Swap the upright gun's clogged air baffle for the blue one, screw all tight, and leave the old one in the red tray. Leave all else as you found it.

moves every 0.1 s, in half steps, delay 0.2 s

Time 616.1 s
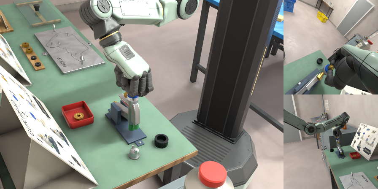C537 R500647445500600500579500439009t522534629i524571631m508552589r487548580e537602515

R499500501500560500500t501507498i501493497m500500496r500500496
R499500501500576500500t501508498i501492497m500500496r500500497
R500500503500580500500m500500496r500500497
R500500503500582500500i502491496m500500496r500500497
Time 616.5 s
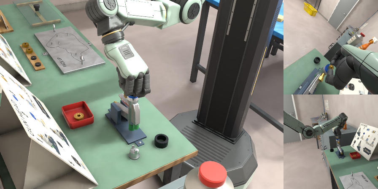C537 R499647445500600500559500419005t522537628i524571630m508552585r487549576e542609520

R500502503500580500500t501508497m500500496r500501497
R500502503501576501500m500500496r500501497
R503502503501574501500
R503502503501574501500m500501498r500501497
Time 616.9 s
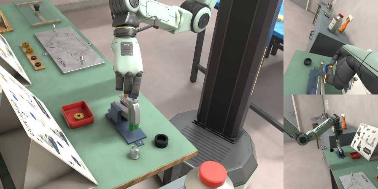C537 R499647445501600500500500400005t522538628i525571631m508552580r487549572e554620529

R503502503501572501500
R504502502501570501500
R504502502501570501500m500501499r500501499
R504502502501572501500
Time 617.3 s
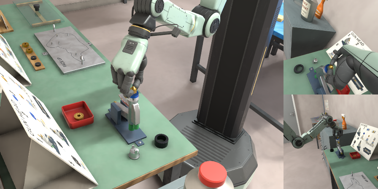C537 R499647446501600500446500416005t522538628i525571631m508553577r487550568e564626531

R503502500503574500500
R504500499503576500500
R504502499503576500500
R504502499503578500500
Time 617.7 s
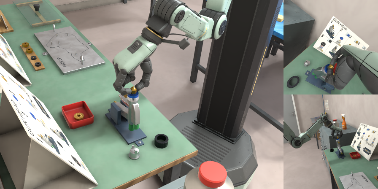C537 R499647447501600499410500457006t522538628i525571631m508554576r487551567e569626528

R504500499503580500500
R506500497503580500500
R504500496504576499500
R503500497503566497500
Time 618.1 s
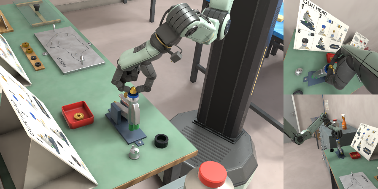C537 R499647447500600499401500516006t522538628i525571631m508554576r487551567e569621517

R503500497501546499500
R502500496501522499500
hold
R500500497
